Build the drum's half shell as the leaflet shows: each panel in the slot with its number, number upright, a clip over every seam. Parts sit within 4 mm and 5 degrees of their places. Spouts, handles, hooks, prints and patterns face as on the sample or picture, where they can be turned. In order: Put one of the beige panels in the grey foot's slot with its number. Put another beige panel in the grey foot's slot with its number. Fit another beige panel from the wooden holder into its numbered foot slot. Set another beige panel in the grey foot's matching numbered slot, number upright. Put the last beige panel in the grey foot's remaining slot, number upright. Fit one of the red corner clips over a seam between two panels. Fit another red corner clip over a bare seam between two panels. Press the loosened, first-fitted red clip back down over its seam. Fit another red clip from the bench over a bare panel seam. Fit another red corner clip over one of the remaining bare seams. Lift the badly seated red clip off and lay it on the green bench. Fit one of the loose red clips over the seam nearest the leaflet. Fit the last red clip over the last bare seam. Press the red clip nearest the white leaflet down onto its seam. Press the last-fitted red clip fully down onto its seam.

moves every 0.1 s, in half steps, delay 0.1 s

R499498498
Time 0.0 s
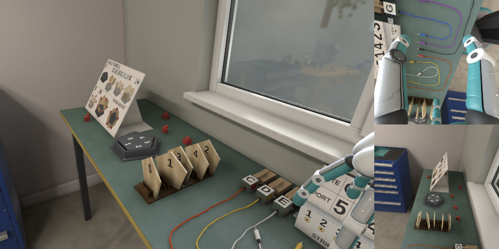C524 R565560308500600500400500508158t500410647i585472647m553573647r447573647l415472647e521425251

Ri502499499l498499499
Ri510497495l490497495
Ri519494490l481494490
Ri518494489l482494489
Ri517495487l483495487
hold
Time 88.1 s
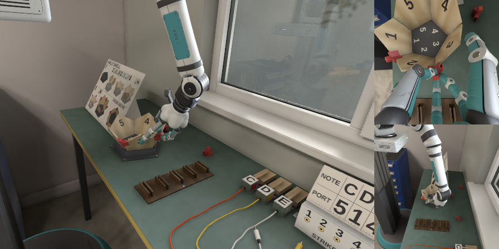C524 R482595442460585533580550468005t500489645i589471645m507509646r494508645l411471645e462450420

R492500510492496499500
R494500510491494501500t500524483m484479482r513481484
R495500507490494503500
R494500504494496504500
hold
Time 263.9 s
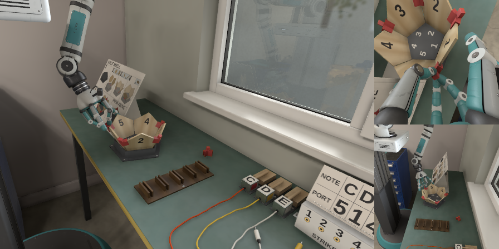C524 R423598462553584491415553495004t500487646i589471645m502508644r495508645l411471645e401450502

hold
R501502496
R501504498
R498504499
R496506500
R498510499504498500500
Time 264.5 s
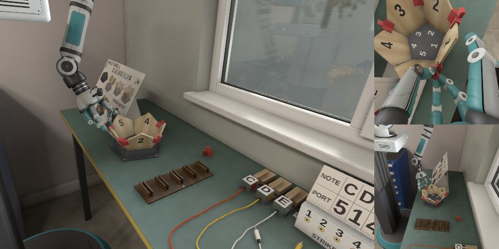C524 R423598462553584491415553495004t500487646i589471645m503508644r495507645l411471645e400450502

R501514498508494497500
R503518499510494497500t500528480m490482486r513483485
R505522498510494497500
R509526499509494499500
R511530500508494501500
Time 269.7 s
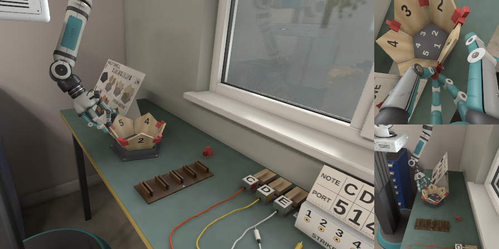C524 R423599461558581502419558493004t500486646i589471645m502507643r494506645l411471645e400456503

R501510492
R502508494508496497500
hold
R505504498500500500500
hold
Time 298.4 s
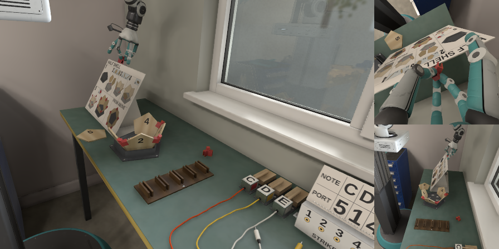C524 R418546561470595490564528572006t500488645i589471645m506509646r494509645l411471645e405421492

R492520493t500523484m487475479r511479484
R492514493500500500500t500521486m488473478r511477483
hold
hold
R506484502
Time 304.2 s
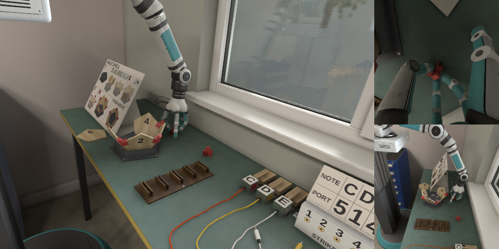C524 R491614499493599490592510538026t500477646i602467638m512516646r488516646l399467638e446470469

Rl494498495
hold
Ri502499498l498499498
R498492499
R496466500
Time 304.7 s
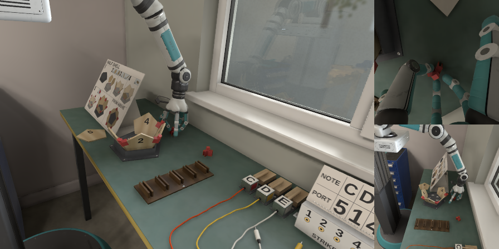C524 R491614499493599490592510538027t500477646i612464630m513517646r487517646l388464630e446470469

R489436506499498502500
R470416527500496506500
R449408545498494510500
R438404556498492512500
R436406561500492511500
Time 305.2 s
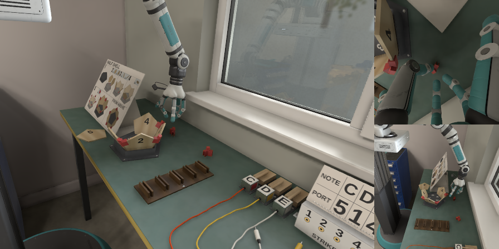C524 R485597504490599489590514540027t500477646i612463629m513517646r487517646l388463630e443453473

R433408562501490509500
R433410564501488509500
R430414565502486507500
R429418569502484505500
R428424571506484502500
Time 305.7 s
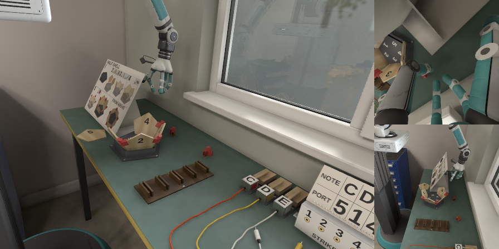C524 R466572523484598488584520550027t500477646i612463629m513517646r487517646l388463630e431433481

R427430573506484500500
R423436573506482500500
R418442574506482502500
R411448571504484506500
R405454569502488511500
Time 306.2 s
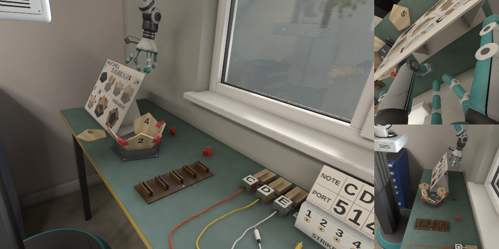C524 R445554544485598491575517564027t500477646i612463629m513517646r487517646l388463630e416421486

R400464560500490517500
R402476548498492521500
R421494528497494520500
R444508511496496516500
R471508502
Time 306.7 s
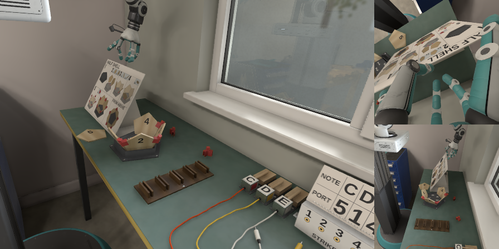C524 R419546559472595488565528570027t500477646i612463629m513517646r487517646l388463630e406423493

R491502496
hold
hold
hold
hold
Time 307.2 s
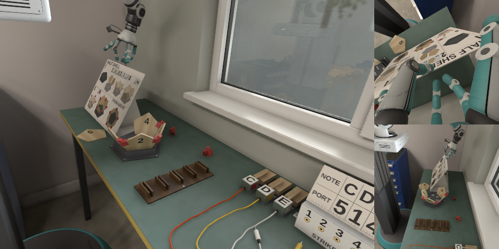C524 R415548560469594487564531570027t500477646i612463629m513517646r487517646l388463630e405424494

R486522491
R476540484502500501500
R477534483505492504500
R482514485508484507500
R487502489506478507500
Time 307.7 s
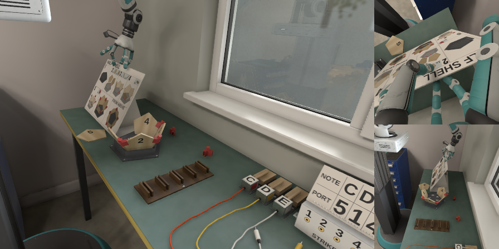C524 R411554557468594487560531574027t500477646i612463629m513517646r487517646l388463630e404426495

R490496498505476504500
R488496504503474503500t500501501
R486498510502472501500
R487498512502470501500m502497499l498503499
R488498510502470501500
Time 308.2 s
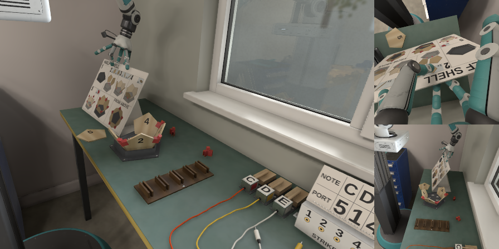C524 R408554558468593482540530587028t500478647i612463629m511520647r487517646l388461629e402428496

R488498508500470500500m503496499l498504499
R488498508500472500500m503495499
R492496510499480497500l498504499
R496494511498492495500m502495499l499504500
R501492513498504493500l498503499
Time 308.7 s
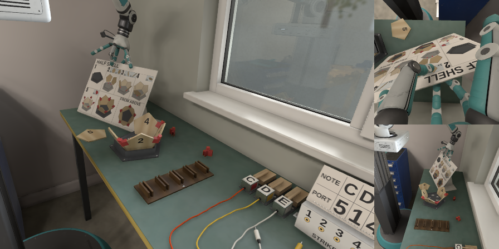C524 R405554562474593475521531593028t500478647i612463629m513519647r487517646l388464629e399433499

R504490512498512493500
R502494505498508495500m500498500
Rm499502501l500498500
Rm498503501
hold
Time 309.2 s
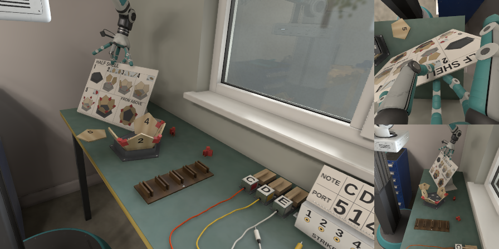C524 R406553564477594475528531591027t500478647i612463629m514516647r487517646l386465628e398435500

R501496496l501499501
hold
hold
R502498494
hold
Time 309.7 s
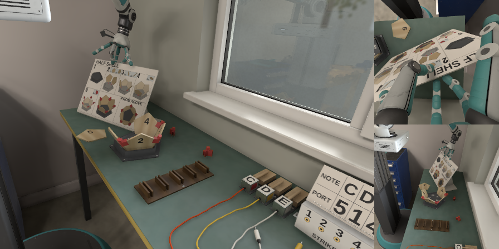C524 R406553564477594475528531591027t500478647i612463629m513518647r487517646l387463629e398434500

R500496496
hold
hold
R504468506
R509438510500502500500
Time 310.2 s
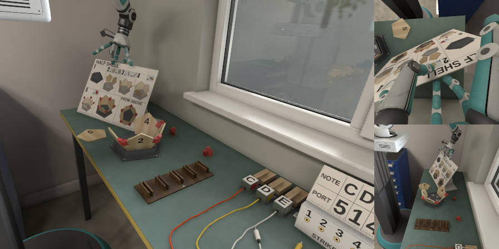C524 R406553564477594474528531591027t500478647i612463629m513518647r487517646l387463629e398434500

R511426494501504496500
R508438467503506493500
R499484435504506489500
R492536409505506487500
R488564397507506488500
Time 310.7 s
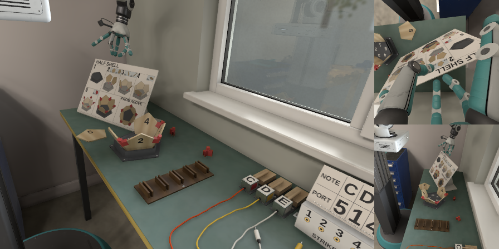C524 R408542556482596478534527590027t500478647i612463629m513518647r487517646l387463629e397419494

R488572392507504488500
R488578392509504488500
R489580395509504488500
R489582395508502490500
R490584398507502492500
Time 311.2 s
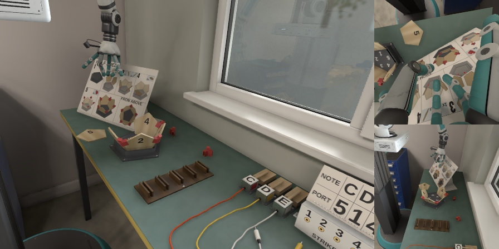C524 R405564528492599486540516590027t500478647i612463629m513518647r487517646l387463629e396411490

R489586400507504492500
R490588402509504493500
R490590404508504495500
R491590407508506497500
R489590410508506497500
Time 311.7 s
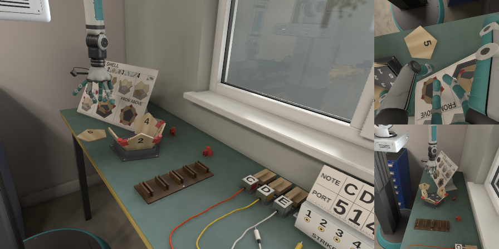C524 R402589501498600493544507590027t500478647i612463629m513518647r487517646l387463629e400423495

R490588415508506497500
R493574429508506497500
R495554445505506498500
R497528469503504499500
R498508489503502499500
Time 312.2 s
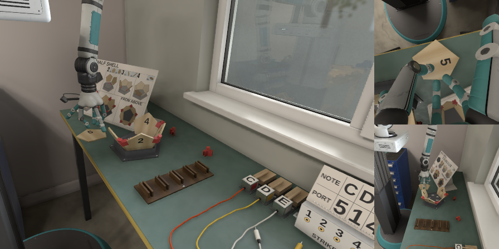C524 R400609483500600499549501587027t500478647i612463629m513518647r487517646l387463629e407445499

hold
hold
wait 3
R500500500
hold
R499500497
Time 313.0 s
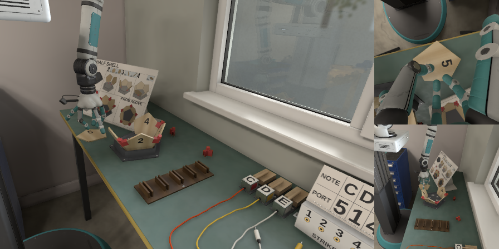C524 R400609483500600500549500587027t500478647i612463629m513518647r487517646l387463629e407446499

hold
hold
Rt500488499i499501500m505506499r496506499l497499497
Rt500483502i488504510m507509502r493510503l508503507
Rt500477504i486505511m509512504r491513505l512504510
Rt500474503i485505510m510513504r490514504l513504510
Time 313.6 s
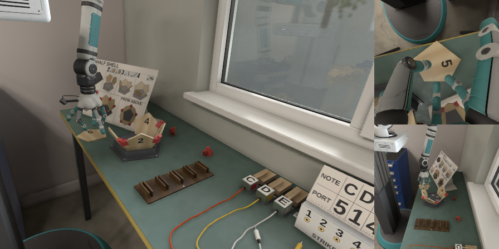C524 R400609483500600500549500587047t500465648i607465634m517524648r483524648l390464632e407447499

Rt500477500i488504507m509512502r492511502l511503507
Rt500480498i490503505m507510501r493510501l509503505
Rt500482497i491503504m507510500r493510500l509503505
Rt500488497i492502503m507510499r493509499l508503504
Ri494502502m507509499r493509499l507502503
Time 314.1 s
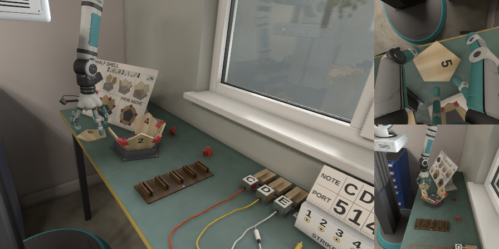C524 R400609483500600500549500587097t500430648i589471645m530541651r471541651l407470643e407447499

Ri494502501m507509498r493509498l506502502
Ri495502501m507510498r493510498l505502501
Ri495502501m507510498r493510498l505502501
Ri495502500m506509497r493509497l505501501
Ri495502500m504506498l506502501
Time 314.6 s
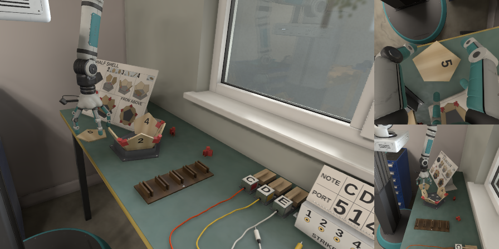C524 R400609483500600500549500587123t500427646i580474647m540555648r460555648l416473646e407447499

Ri495502500l506502501
Ri494502500l506502500
Ri494502500l505502500
Ri496501500l505502500
Rl505502500
Rl504501500
